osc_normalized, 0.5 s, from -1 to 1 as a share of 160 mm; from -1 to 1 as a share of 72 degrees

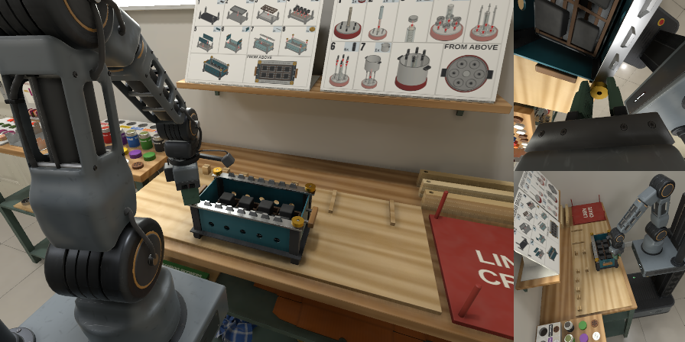R 344 69 150, 0 0 -100, -82 -58 0, 25. Base. Camera -120 -298 560, 79 32 -52, 36 -93 -3

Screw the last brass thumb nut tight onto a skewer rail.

[0.000, 0.000, -0.002, 0.003, -0.005, -0.776, 0.65, 0.000, 0.000, 0.000]
